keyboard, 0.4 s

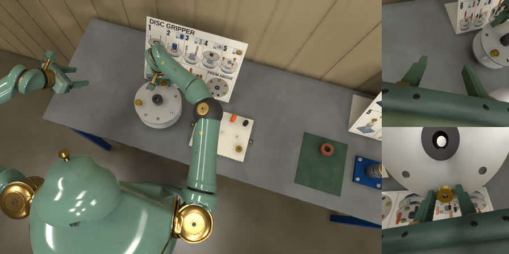R -106 1015 487, 1 100 -1, -99 1 13, 38. L -414 898 457, 47 76 45, 69 0 -73, 66. Base. Camera 2007, 1 96 28, 100 -1 0

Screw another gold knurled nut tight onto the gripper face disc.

R> q2 x18
